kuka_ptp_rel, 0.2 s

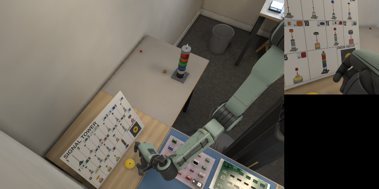R joints -65 14 70 -44 -84 131, 442 403 61, 33 26 -90, 62 -78 0, 36, tips 20 18 136, 20 94 138, 8 52 89, -13 48 80. Torso joints 789. Base. Camera 264 647 1178, 25 -46 -85, -88 -47 -1

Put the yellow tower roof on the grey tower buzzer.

PTP_REL {A1 -0.60, A2 1.47, A3 -3.29, A4 -0.13, A5 0.90, A6 1.71}
GRIP(36.8)
